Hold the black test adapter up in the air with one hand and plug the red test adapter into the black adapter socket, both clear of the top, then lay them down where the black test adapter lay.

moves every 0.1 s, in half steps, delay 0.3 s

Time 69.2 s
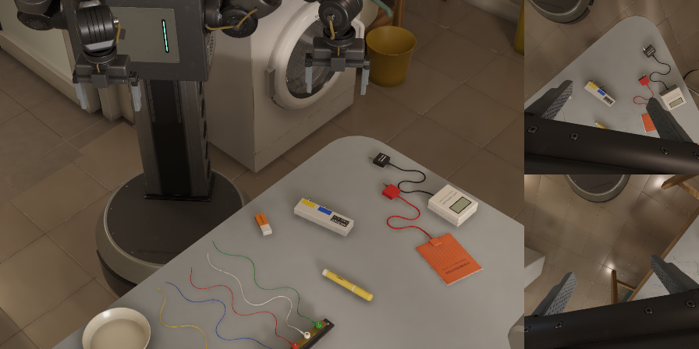C544 R407780596500600500600500492110e363697652 L533780607500600500600500492110e539708670

hold
R500504500 L500504500
R500516500e500516500 L500516500e500516500
R500532500e500532502 L500530500e498532500
R500546500e500544500 L500546500e500546500
R500554500e500546496 L500554500e506550499
R500550500e498544496 L500550500e504548500
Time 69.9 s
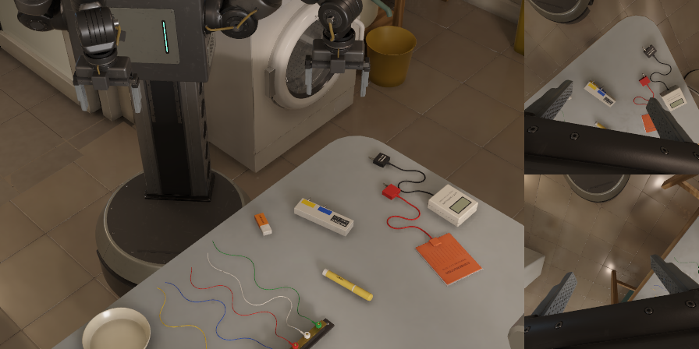C544 R407784597500600500600500492110e363700652 L533783607500600500600500492110e539712670

R498546500e498544498 L500546500e502546500
R498540500e500542502 L498540500e498542500
R498542500e500544500 L498542502e500544500
R500542500e500544500 L498542500e500544500
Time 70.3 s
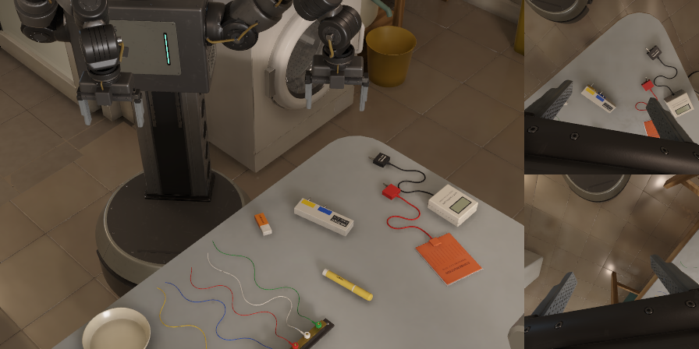C544 R407794596500600500600500492110e363710651 L533793607500600500600500492110e540722670

R500544500e500544500 L500544500e500544500
R500542500e500542502 L500542500e498542500
R500534500e500542504 L500534502e494538503
R500518500e501530506 L500518500e492524501
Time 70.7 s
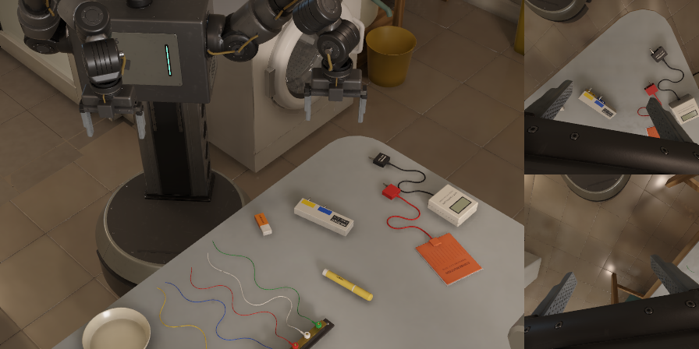C544 R407803596500600500600500492110e363719651 L533802607500600500600500492110e540731670

hold
hold
hold
hold
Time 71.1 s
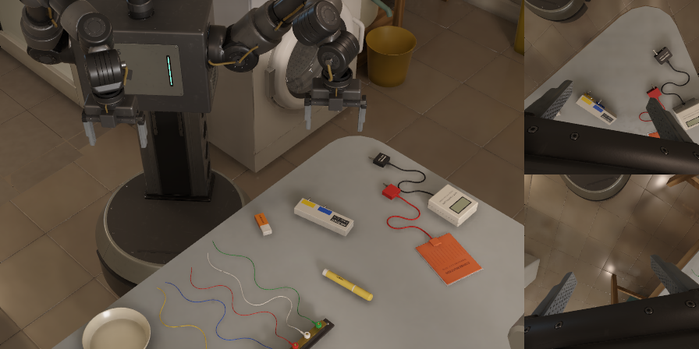C544 R407808596500600500600500492110e363725652 L533807607500600500600500492110e539736671

L502502498500500500460
L515504485498496498460e493496493
L533508467496490498460e488494483
L555514445492482497460e491502467
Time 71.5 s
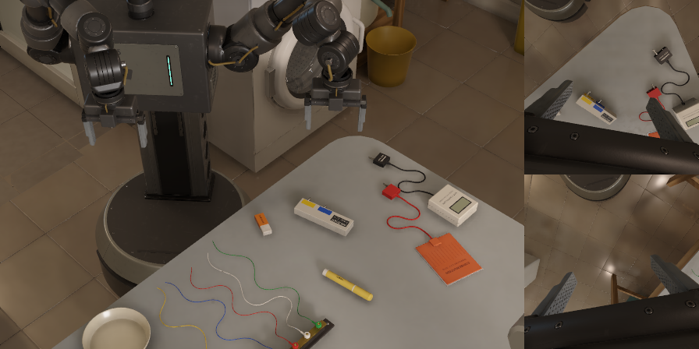C544 R407808596500600500600500492110e363725652 L533807607500600500600500492106e538736670

L572520429490478495473
L579524421488476495500
L583526418488476495500
L581526419488476495500
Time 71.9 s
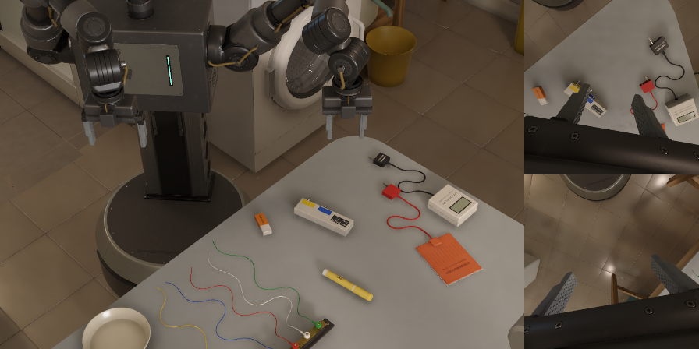C544 R407808596500600500600500492110e363725652 L543810597502600496600498503050e537736664

L579526421488476497500
L579528421486476497500
L581532421486476497500
L580536423486476497500
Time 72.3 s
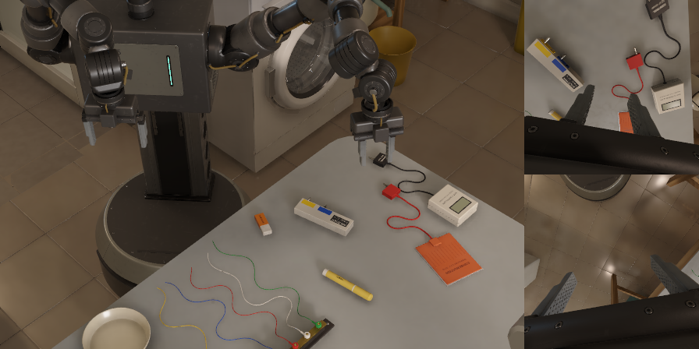C544 R407808596500600500600500492110e363725652 L558814583506599489598496518050e537741654

L578540423486476497500
L574548425486478497500
L570554432488480497500
L552554451490484499500
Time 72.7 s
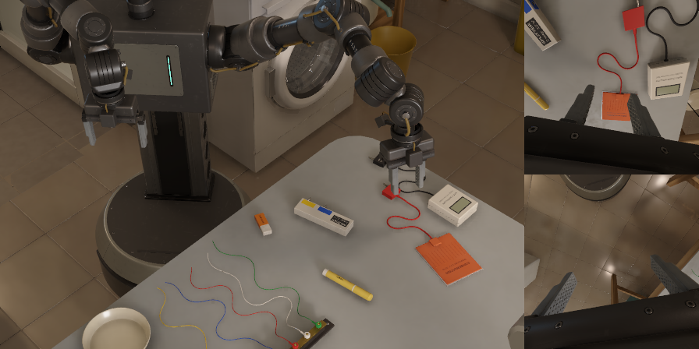C544 R407808596500600500600500492110e363725652 L575821567509598482594498534050e537751639

L531548469
L513528487496496500500
L504510496
R498500502
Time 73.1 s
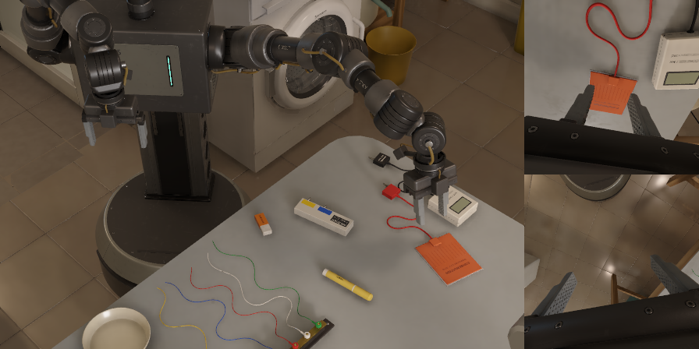C544 R407808596500600500600500492110e363725652 L587833554512596477589500546050e536769624

hold
L500502500500500500490
L504518496506500503500
L507536491512500505500e480558456
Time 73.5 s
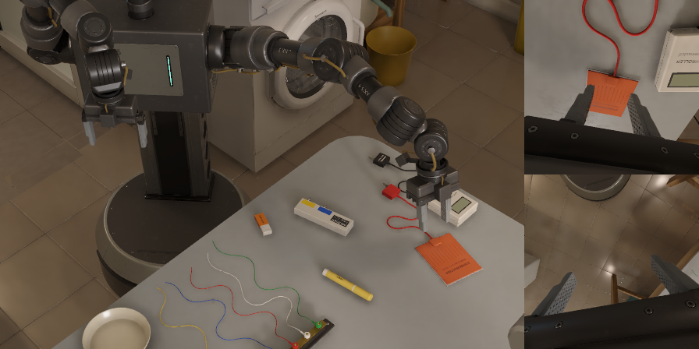C544 R407808597500600500600500492110e363725652 L588834554513596476588500547050e537771623

L505548490512500505500e487558463
L505548492508500503500e501540484
L504536496e506524495
L502524498e506512499
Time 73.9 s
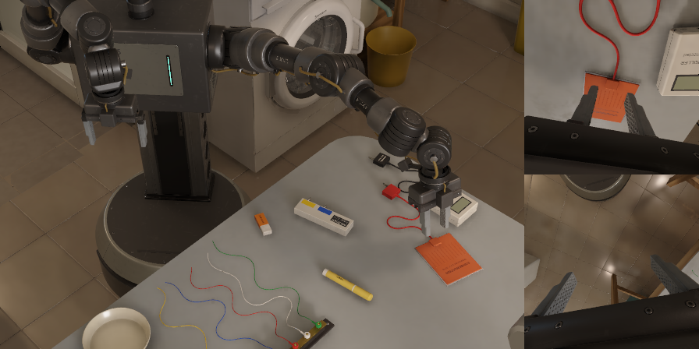C544 R407808597500600500600500492110e363725652 L589839553510598481588500547040e534777618

L500512496e506500503
L500506498e506498503
L500502500
hold
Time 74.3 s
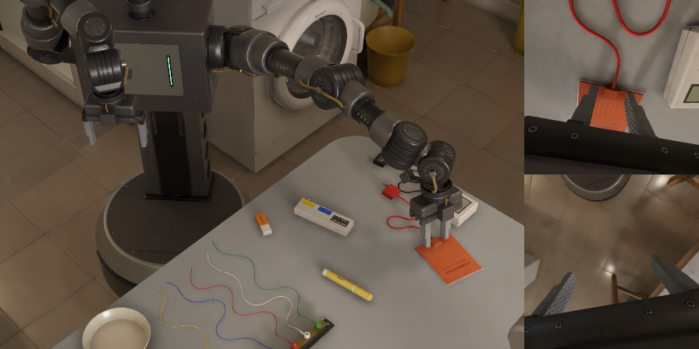C544 R407807597500600500600500492110e363725652 L589846552509598484588500547040e534783616

hold
L500502500500500500472
hold
hold
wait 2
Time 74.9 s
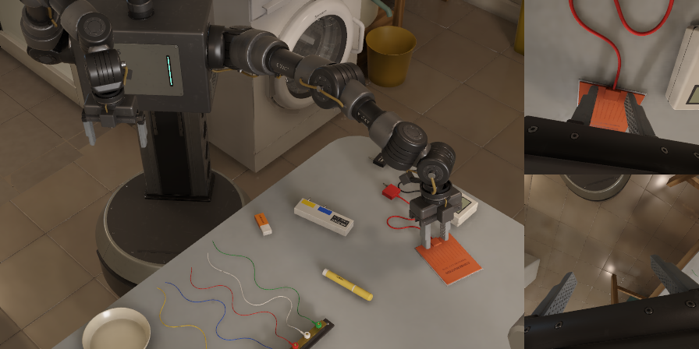C544 R407808597500600500600500492110e363725652 L589846551509598483588500547040e535783617

hold
hold
hold
L500500500500500500490
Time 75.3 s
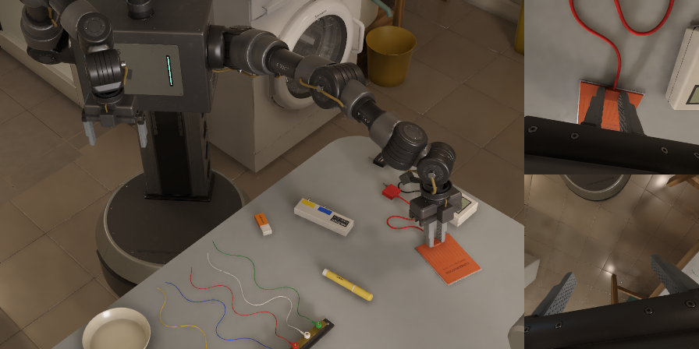C544 R407808597500600500600500492110e363725652 L589846551509598483588500547020e535783617

hold
L500498500
hold
hold
L500498500
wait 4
L498496500
hold
hold
L500498500
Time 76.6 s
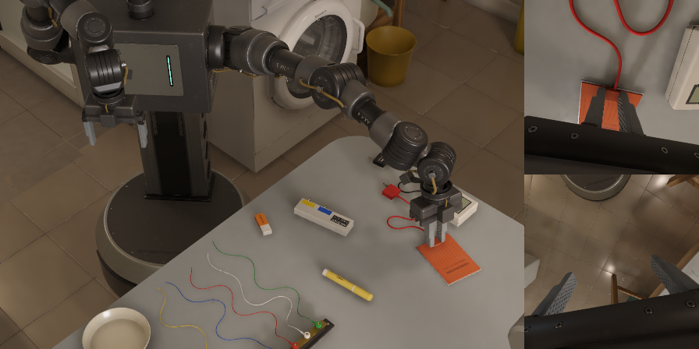C544 R407808596500600500600500492110e363725652 L590846551509598483588500547020e535783617

hold
L498498500
L484498503500496500500
L466498507500492500500
L443498511500486500500
L425498515500482500500
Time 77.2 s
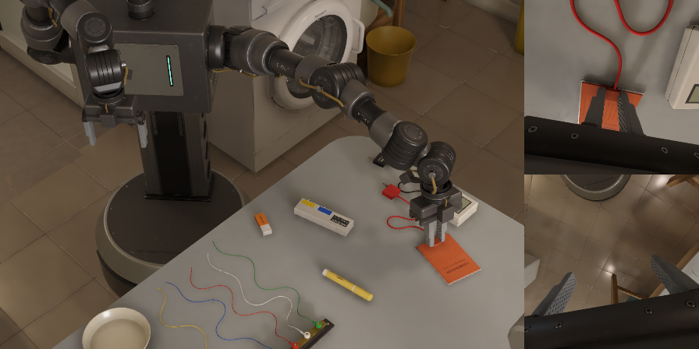C544 R407808596500600500600500492110e363725652 L589846551509598483588500547020e535782617

L417498515500482500500
L417498517500482500500
L419498517500482502500
L419500515500482502500e506476522
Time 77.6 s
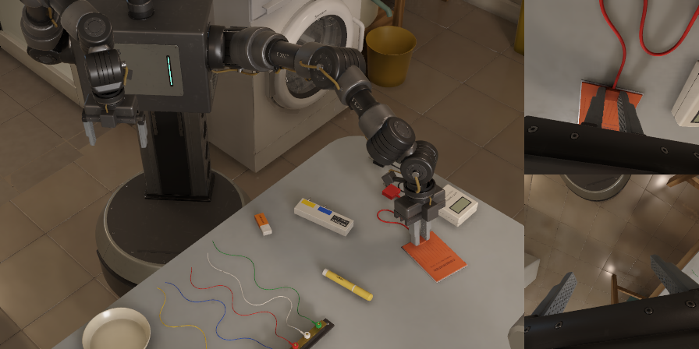C544 R407808596500600500600500492110e363725652 L579846553511598484584500555020e535771621

L427500514500482500500e509492513
L437500512500486500500e509498509
L459500508500490502500e504500504
L478500504
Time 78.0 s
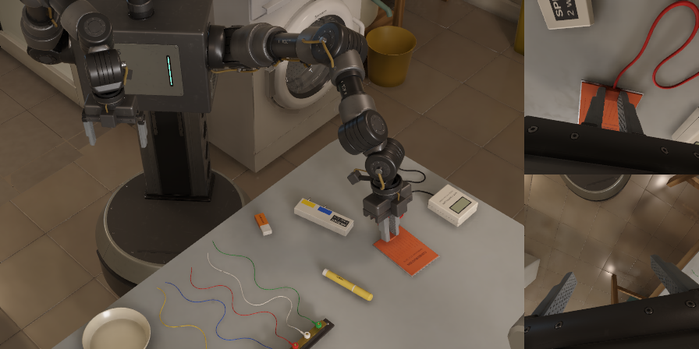C544 R407808597500600500600500492110e363725652 L562846556513598485576500565020e536763627

hold
L498500500500500500500
hold
hold
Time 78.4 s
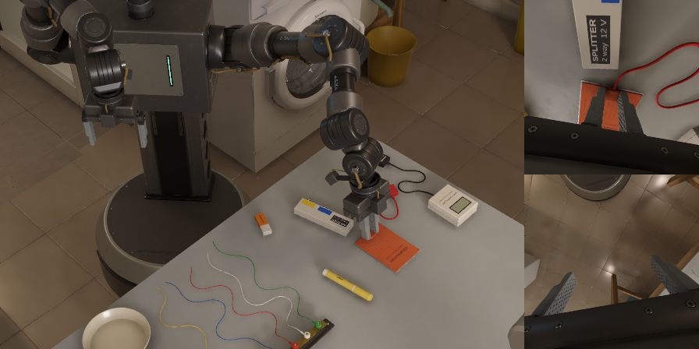C544 R407808597500600500600500492110e363725652 L553846558513598486570500571020e537763629

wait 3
L500502502
hold
hold
L500500500500500500538
L500498500
L500492500
L500482504e507500505
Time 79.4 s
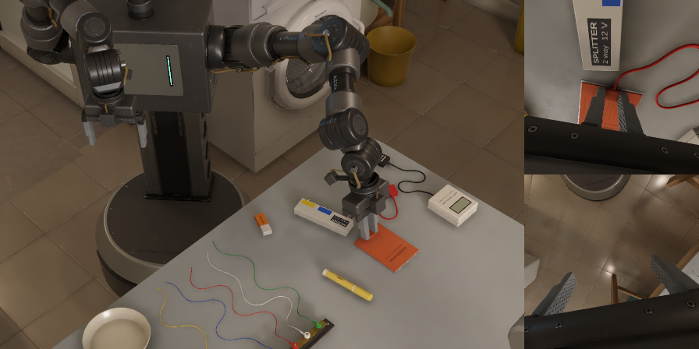C544 R407808596500600500600500492110e363725652 L553846558514598486570500571020e537763628

L506462518502506502500e512494517
L513444537504514502500e515478533
L521442560506524503500e519462553
L529452580508530503500e528466564
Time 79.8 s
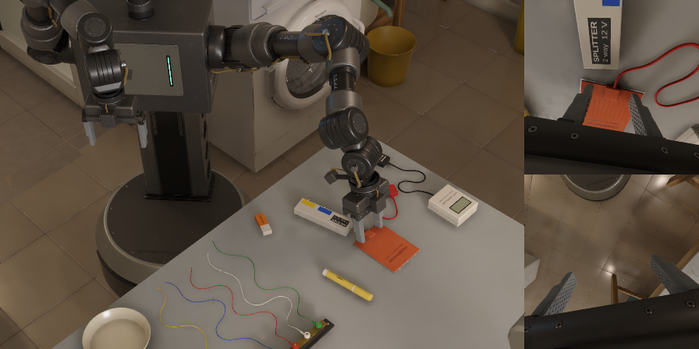C544 R407808596500600500600500492110e363725652 L553845558514598486571500571058e537762629

L534466593510534505500e535474573
L537480597510536505500e533478573
L537494599510538505500e527476576
L534504595510536505500e524484570
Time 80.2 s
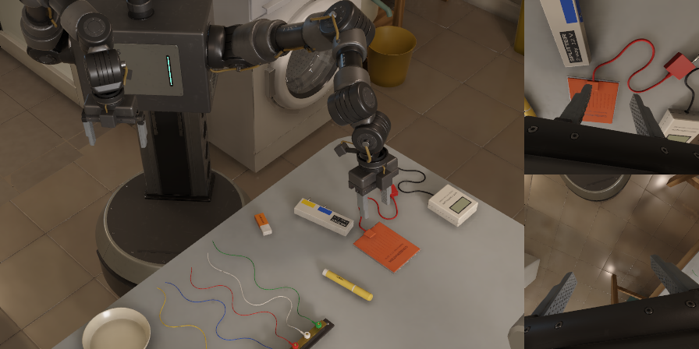C544 R407808597500600500600500492110e363725652 L558833572509599489582499557058e544756643

L527512578508530505500
L519518555506520503500
L510516527504510502500
hold
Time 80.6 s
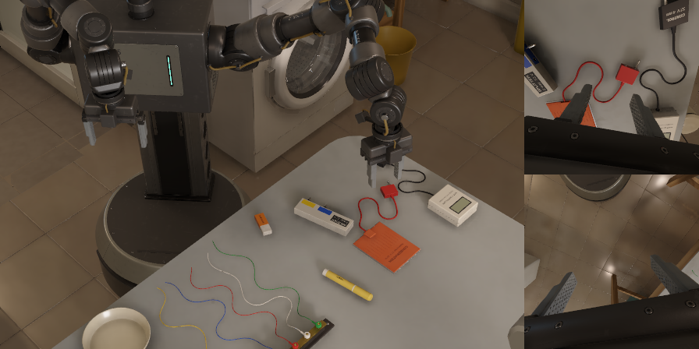C544 R407808597500600500600500492110e363725652 L565832592503600494594499534058e549753658

hold
hold
hold
hold
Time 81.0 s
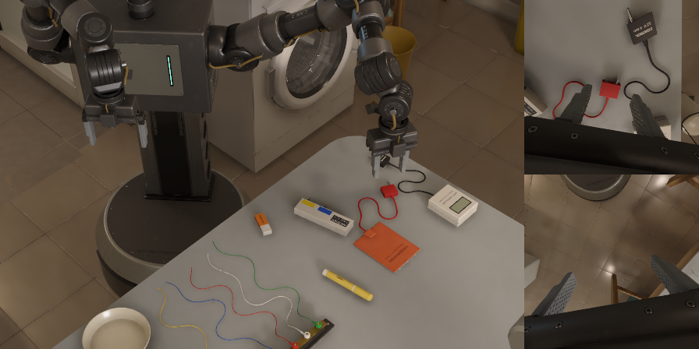C544 R407808596500600500600500492110e363725652 L567835597501600496596500527058e551754660

L500518500500500500484
L500536500
L500548498
L502548498
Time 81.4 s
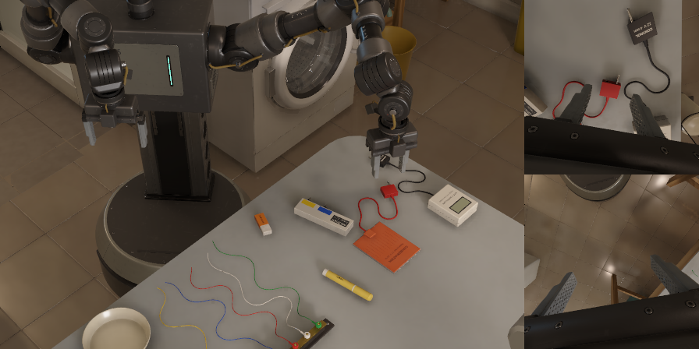C544 R407808597500600500600500492110e363725652 L567835597501600496596500527058e551754660

L500538498
L500524500
L498512500
L500508500
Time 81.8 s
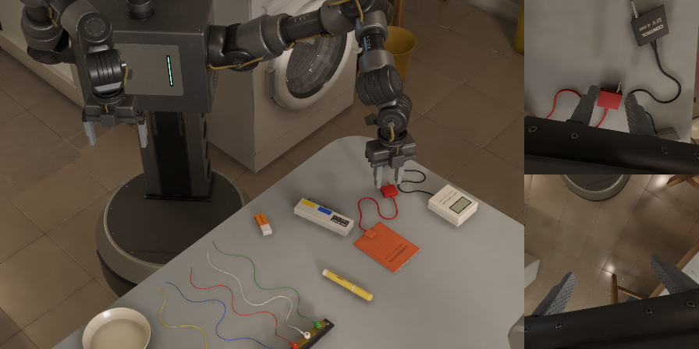C544 R407808596500600500600500492110e363725652 L567844596501600496596500527042e554759659

hold
hold
L500500500500500500475
hold
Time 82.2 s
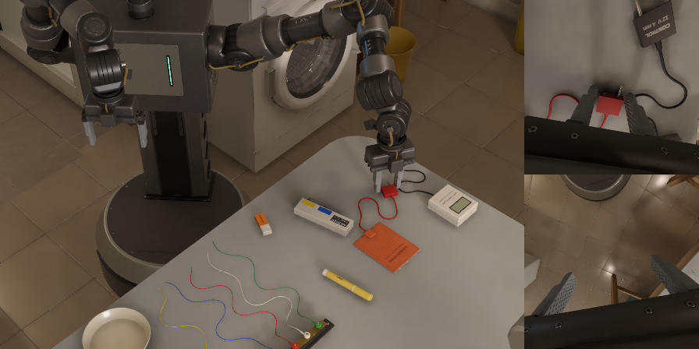C544 R407808597500600500600500492110e363725652 L567847596501600496596500527041e555761659

hold
hold
hold
hold
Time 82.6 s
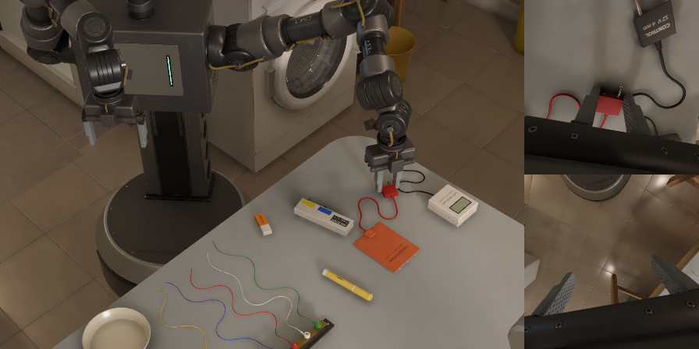C544 R407808597500600500600500492110e363725652 L567847596501600496596500527034e555761659

R512502499499516494460 L498494500
R526502496499536488460 L496486498498502500500
R542504494500558480460 L490468497498506500500
R554506493502574474463 L482452496498512500500
R562508493508582471500 L469444491494524503500
R561508491511582469500 L457446490490538503500
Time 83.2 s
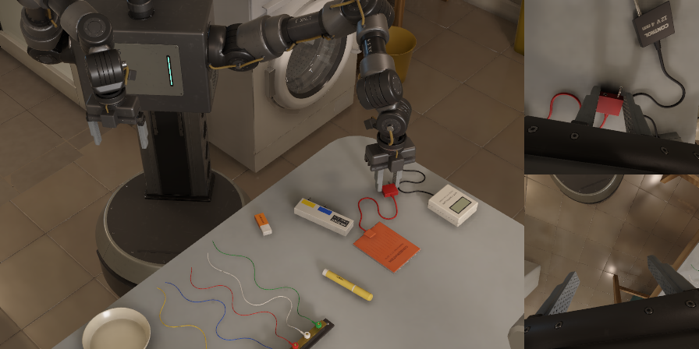C544 R410808596504600500598496480094e361725650 L567846596501600495596500527034e555760659

R563508490513582469500 L455456488488546503500
R562508493517582468500 L455466488486548501500
R562506493521580468500 L457474488486546501500
R562506493527578466500 L457478488486546499500
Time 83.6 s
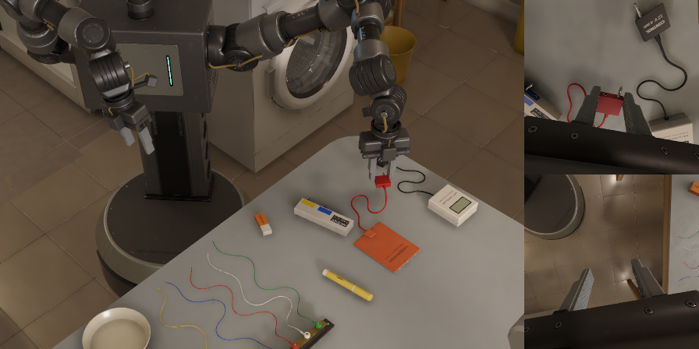C544 R422809595522598497571482432057e354731640 L561836594499600491599502511034e552755662

R561506491529576465500 L457482488486546499500
R561508491533574465500 L457484488484546497500
R564508492537572465500 L457484488484546497500
R564508492541570464500e494556458 L459486490484544495500
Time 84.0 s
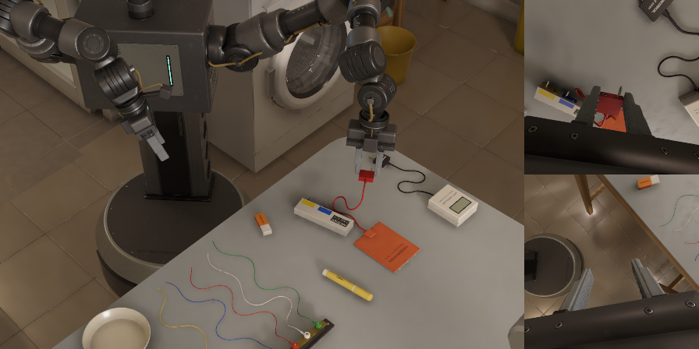C544 R435811593540591493518485403057e349740630 L552830592495598483597501477034e552753667

R562506493545568462500e498558460 L459488490484544495500
R562506493547564462500 L459488490481544494500
R562506493551562461500 L459488488481544494500
R564508492553560461500 L457490488481544492500
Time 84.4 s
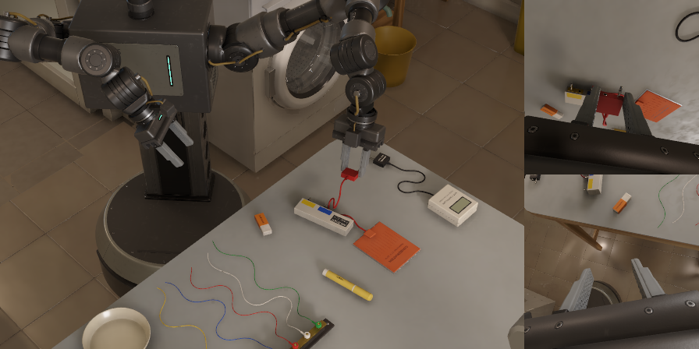C544 R448813591557581490466513407057e348751621 L543827589490596474584494447034e553753670

R564508492555556461500 L459492490481544492500
R562508493559552461500 L459490490479542490500
R564506492563550460500 L459492490479542490500
R563506490563546460500 L459492490479542488500e503502506
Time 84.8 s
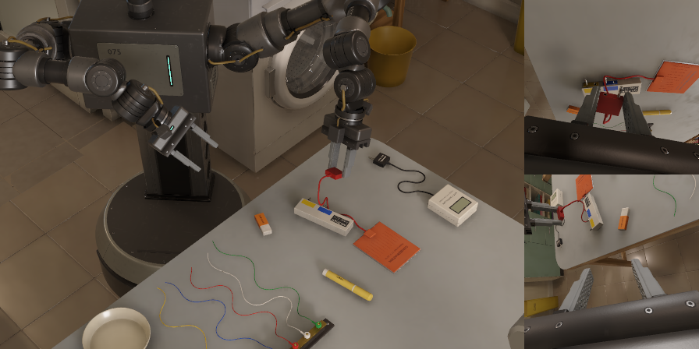C544 R461814590573568488439554442057e349765613 L535824587485593466563482425034e555754673

R561506491565542460500 L459494490479542488500
R562506493567538458500 L459494490479540486500
R562508493569534458500e535596491 L457494490479540486500
R566508492571530458500 L459494490479538486500
